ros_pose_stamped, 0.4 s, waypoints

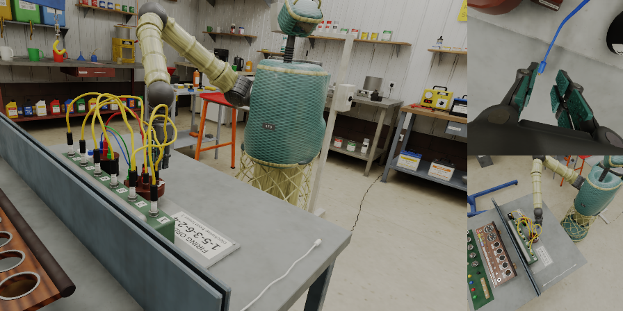R 712 -222 69, 1 -1 -100, -27 -96 1, 32. Base. Camera 1484 376 467, -87 -36 -34, -42 90 11
pose: {position: {x: 0.7125, y: -0.2222, z: 0.0695}, orientation: {x: 0.991, y: -0.134, z: 0.008, w: 0.005}}
gripper: {position: 0.0324}
base: {forward: 0.0000, left: 0.0000, turn_left: 0.000}

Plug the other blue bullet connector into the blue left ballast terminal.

pose: {position: {x: 0.7382, y: -0.2215, z: 0.0521}, orientation: {x: 0.989, y: -0.147, z: 0.001, w: -0.001}}
base: {forward: 0.0001, left: 0.0000, turn_left: 0.000}
